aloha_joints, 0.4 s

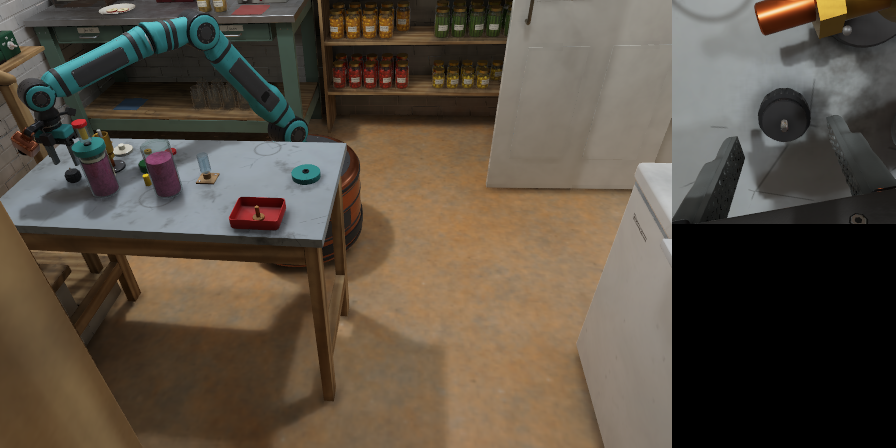R joints 43 27 72 0 80 -38, 689 -591 874, 0 0 -100, 10 100 0, 64. Base. Camera 2002 437 1674, -78 -10 -62, -9 99 -6
[0.754, 0.472, 1.265, 0.000, 1.401, -0.659, 0.58, 0.000, 0.000, 0.000]

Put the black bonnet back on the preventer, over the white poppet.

[0.753, 0.479, 1.316, 0.000, 1.343, -0.658, 0.58, 0.000, 0.000, 0.000]
